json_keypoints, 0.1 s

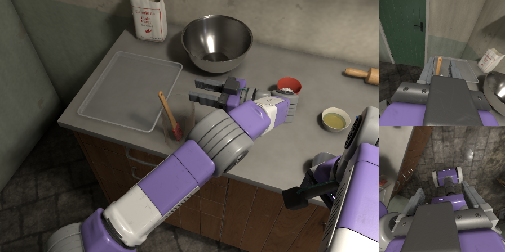R 427 43 389, 0 0 -100, 0 -100 0, 94. L 414 503 257, -70 71 -9, 71 71 0, 39. Camera 147 -60 936, 24 55 -80, 91 -42 -2
{"right": {"points": [426.9, 42.9, 509.3, 426.9, 99.9, 389.3, 427.1, -14.1, 389.3]}, "left": {"points": [498.3, 418.1, 267.3, 434.6, 523.4, 256.9, 393.2, 482.0, 256.9]}}

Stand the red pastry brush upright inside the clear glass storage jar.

{"done": true}
